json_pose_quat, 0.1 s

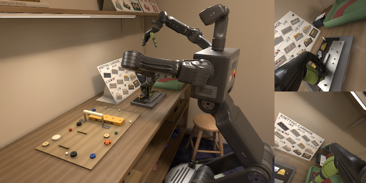R 562 -178 385, 0 0 -100, 100 0 0, 96, tips 15 -12 123, 21 106 124, 4 106 125, -13 107 122, -28 104 102. L 445 8 52, -1 0 -100, -86 50 1, 19, tips 16 -30 124, 23 -64 125, 6 -65 125, -9 -41 57, -21 -40 52. Base. Camera -219 1031 574, 56 -74 -37, -80 -59 -1
{"right": {"position": [0.562, -0.178, 0.385], "rotation": [0.001, -0.707, -0.707, 0.000], "gripper": 0.096, "thumb": [0.015, -0.012, 0.123], "index": [0.021, 0.106, 0.124], "middle": [0.004, 0.106, 0.125], "ring": [-0.013, 0.107, 0.122], "little": [-0.028, 0.104, 0.102]}, "left": {"position": [0.445, 0.008, 0.052], "rotation": [0.003, 0.498, -0.867, -0.002], "gripper": 0.019, "thumb": [0.016, -0.030, 0.124], "index": [0.023, -0.064, 0.125], "middle": [0.006, -0.065, 0.125], "ring": [-0.009, -0.041, 0.057], "little": [-0.021, -0.040, 0.052]}, "base": [0.000, 0.000, 0.000]}

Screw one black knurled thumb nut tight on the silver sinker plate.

{"right": {"position": [0.563, -0.178, 0.385]}, "left": {"position": [0.447, 0.009, 0.052], "rotation": [0.003, 0.500, -0.866, -0.002], "gripper": 0.018, "thumb": [0.017, -0.029, 0.124], "index": [0.023, -0.065, 0.125], "middle": [0.006, -0.066, 0.125], "ring": [-0.009, -0.041, 0.058]}}
